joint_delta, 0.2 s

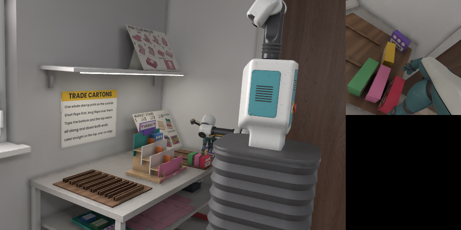R joints 2 39 85 1 -84 98, 381 -585 102, 14 -2 -99, -11 -99 0, 92, tips 15 -7 125, 24 101 126, 7 100 125, -10 40 66, -22 39 59. Torso joints 451. Base. Camera -170 1167 575, 40 -90 -15, -91 -42 6

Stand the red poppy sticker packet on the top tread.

R504487481487516499499t500500500m500500500r500500500l500500500 B500500500
